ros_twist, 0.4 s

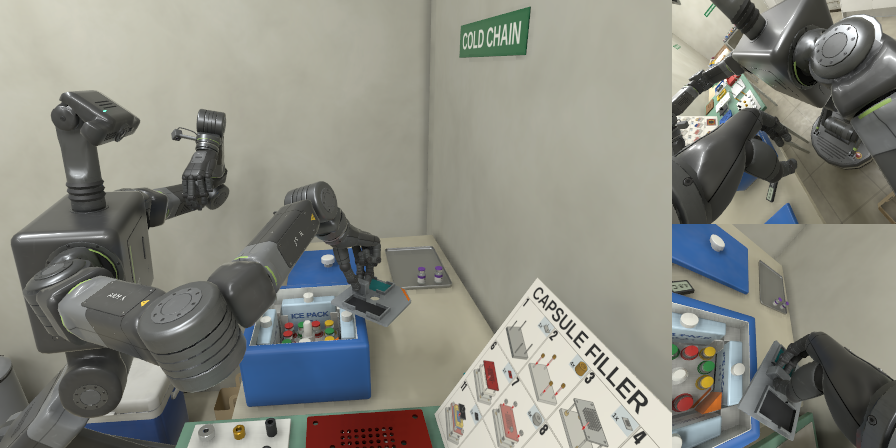R 539 -183 212, 14 -16 -98, 74 67 0, 11, tips 16 34 124, 23 60 125, 6 59 126, -10 42 57, -22 41 52. L 219 219 301, 0 0 -100, 44 90 0, 27, tips 15 -25 125, 23 -68 126, 6 -68 126, -10 -40 66, -22 -39 60. Base. Camera 337 -892 628, 21 91 -36, 97 -24 -6

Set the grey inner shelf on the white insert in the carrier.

right_twist: {linear: {x: -0.113, y: 0.091, z: -0.001}, angular: {x: -0.01, y: -0.01, z: -1.08}}
right_gripper: {position: 0.000}
right_thumb: {thumb_x: 0.000, thumb_y: 0.000, thumb_z: 0.000}
right_index: {index_x: 0.000, index_y: 0.000, index_z: 0.000}
right_middle: {middle_x: 0.000, middle_y: 0.000, middle_z: 0.000}
right_ring: {ring_x: -0.001, ring_y: 0.004, ring_z: -0.004}
right_little: {little_x: 0.000, little_y: 0.000, little_z: 0.000}
left_twist: {linear: {x: 0.000, y: 0.001, z: 0.000}, angular: {x: 0.00, y: 0.00, z: 0.00}}
left_gripper: {position: 0.027}
left_thumb: {thumb_x: 0.000, thumb_y: 0.000, thumb_z: 0.000}
left_index: {index_x: 0.000, index_y: 0.000, index_z: 0.000}
left_middle: {middle_x: 0.000, middle_y: 0.000, middle_z: 0.000}
left_ring: {ring_x: 0.000, ring_y: 0.000, ring_z: 0.000}
left_little: {little_x: 0.000, little_y: 0.000, little_z: 0.000}
cmd_vel: {linear: {x: 0.000, y: 0.000}, angular: {z: 0.000}}
